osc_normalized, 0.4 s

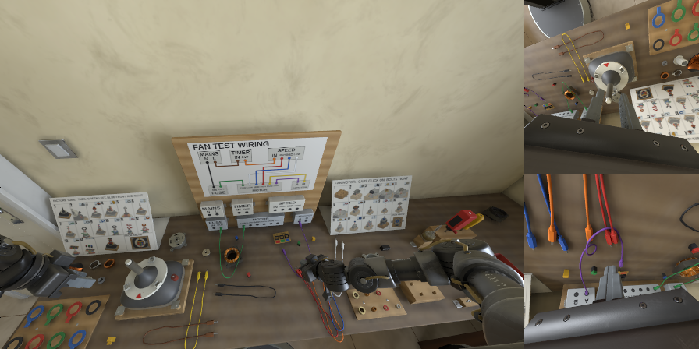R 424 -205 83, 52 23 -82, -41 91 0, 0. L 326 449 352, 17 -10 -98, 47 88 0, 28. Base. Camera 133 -6 864, 74 -6 -67, -7 -100 0

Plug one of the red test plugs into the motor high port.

[-0.134, 0.032, -0.090, 0.010, -0.009, 0.091, 0.99, 0.000, 0.000, 0.000, 0.000, 0.000, 0.000, 0.50, 0.000, 0.000, 0.000]
